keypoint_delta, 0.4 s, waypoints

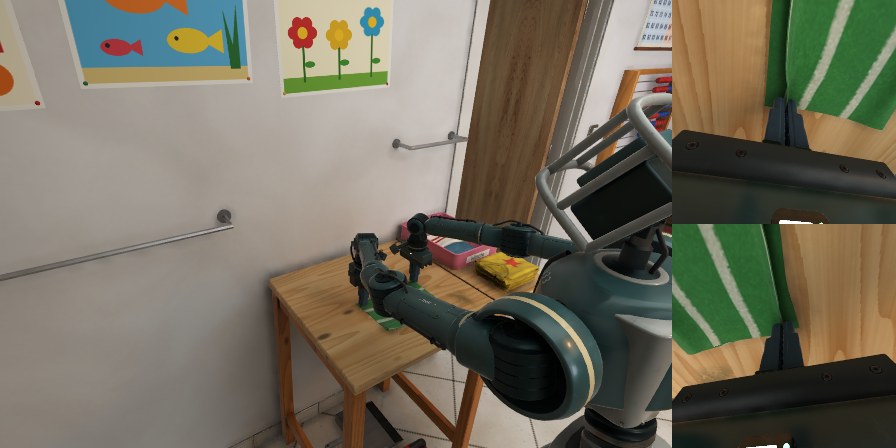R 281 735 1111, 2 100 0, -53 2 85, 2. L 95 736 979, 0 100 0, 52 0 -85, 2. Base. Camera 762, 0 43 90, 100 -1 0

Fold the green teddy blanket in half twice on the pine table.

R500500500507499487491500512 L500501500504499491494499508 B500500500
